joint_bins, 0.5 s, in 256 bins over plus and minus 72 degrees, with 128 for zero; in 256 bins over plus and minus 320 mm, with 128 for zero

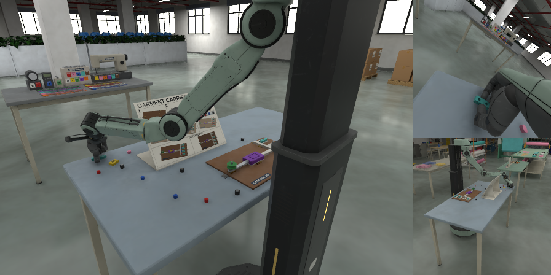R joints -34 35 57 -35 -69 60, 722 306 849, 6 -2 -100, 94 -35 7, 3, tips 22 39 129, 24 70 131, 8 52 89, -13 48 80. Torso joints 691. Base. Camera -352 610 1387, 67 -62 -40, -68 -73 0

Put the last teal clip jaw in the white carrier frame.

128 127 135 129 122 124 0 128 130 127 128 126 127 128 128 125 128 128 125 128 128 128 128
